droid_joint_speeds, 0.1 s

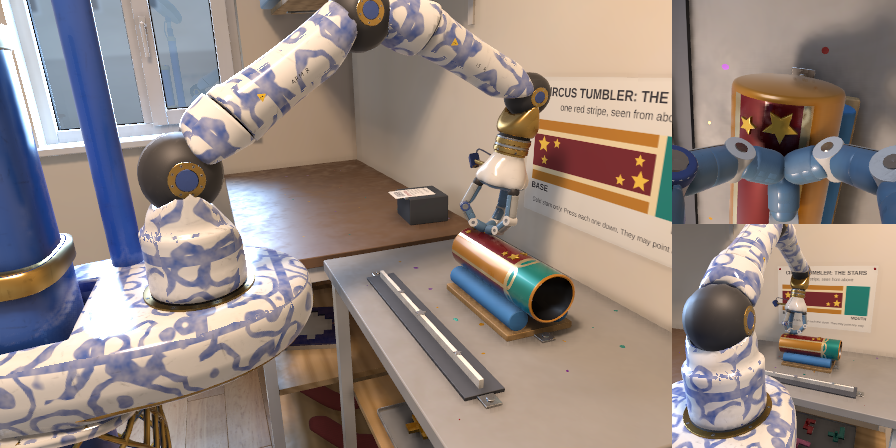R joints -9 50 -8 71 11 73 24, 577 67 116, -23 7 -97, 88 -41 -24, 0, tips 0 -7 133, 6 4 133, -6 3 133. Torso joints 502. Base. Camera 104 -671 429, 23 92 -32, 96 -26 -6

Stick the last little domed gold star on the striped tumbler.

[0.00, 0.00, 0.00, 0.00, 0.00, 0.00, 0.00, 1.00, 0.000, -0.033, 0.024, 0.042, 0.024, 0.035, -0.050, 0.024, 0.041, 0.000, 0.000, 0.000, 0.00]
